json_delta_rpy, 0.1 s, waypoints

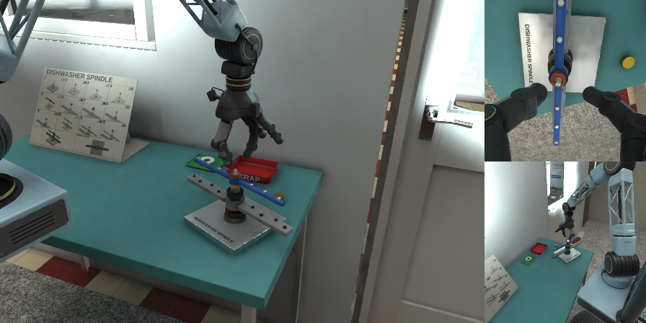R 578 -232 207, 0 0 -100, 99 -17 0, 44, tips 0 -35 175, 30 123 159, 0 32 178, -30 125 157. Camera -197 -793 669, 73 52 -45, 58 -81 1

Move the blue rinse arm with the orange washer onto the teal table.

{"arm": {"position": {"x": -10.8, "y": 1.7, "z": -44.2}, "rotation": {"roll": 0.0, "pitch": 0.2, "yaw": 1.2}, "thumb": {"thumb_x": 0.0, "thumb_y": 0.2, "thumb_z": 0.0}, "index": {"index_x": 0.0, "index_y": 1.4, "index_z": -1.1}, "middle": {"middle_x": 0.0, "middle_y": 0.3, "middle_z": -0.1}, "ring": {"ring_x": 0.0, "ring_y": -1.2, "ring_z": 1.3}}}
